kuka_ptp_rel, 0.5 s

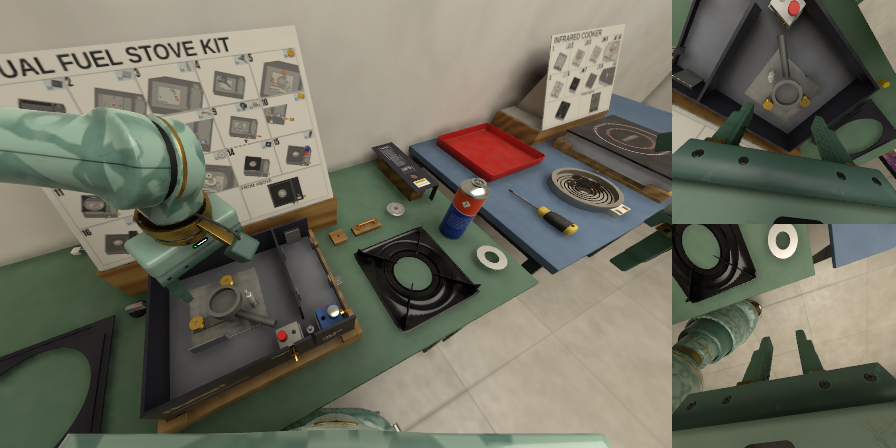R joints 76 93 -54 125 143 -125 57, 335 -426 257, 0 0 -100, 34 -94 0, 32. L joints 117 47 -103 138 132 -108 -3, 332 192 216, 2 13 -99, -80 60 6, 78. Torso joints 314. Base. Head 0 50. Camera 153 0 545, 64 0 -76, 0 -100 0

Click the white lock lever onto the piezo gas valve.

L: PTP_REL {A1 14.25, A2 23.12, A3 -10.06, A4 1.37, A5 2.35, A6 -11.99, A7 20.21}
